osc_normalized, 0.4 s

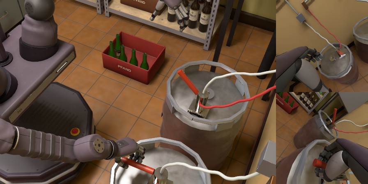R 627 -97 564, 26 0 -96, 25 97 7, 13, tips 15 25 140, 21 52 141, 4 53 141, -13 65 136, -27 63 121. L 525 411 814, 0 0 -100, -100 0 0, 114, tips 15 24 137, 21 -109 141, 4 -109 140, -13 -110 136, -28 -111 118. Camera 919 -581 1636, -30 57 -77, 88 47 0

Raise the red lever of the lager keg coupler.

[-0.006, 0.002, 0.100, -0.001, 0.180, 0.004, 0.92, 0.005, 0.056, -0.012, 0.000, -0.026, -0.012, 0.000, -0.014, -0.008, 0.000, -0.012, -0.006, 0.000, -0.006, 0.000, 0.000, -0.002, 0.001, 0.000, 0.000, 0.000, -1.00, 0.000, 0.000, 0.000, 0.000, 0.000, 0.000, 0.000, 0.000, 0.000, 0.000, 0.000, 0.000, 0.000, 0.000, 0.000]
